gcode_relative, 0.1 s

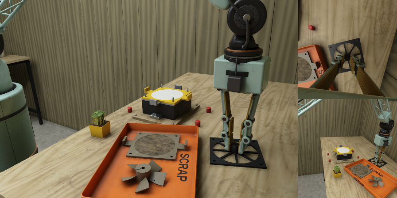R 275 -841 32, 0 0 -100, 0 -100 0, 22. Base. Camera -371 -1000 408, 77 53 -35, 55 -83 -5

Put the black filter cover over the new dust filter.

G91 G1 X0.5 Y0.4 Z5.4 A0.0 B0.0 C0.0 S0.0
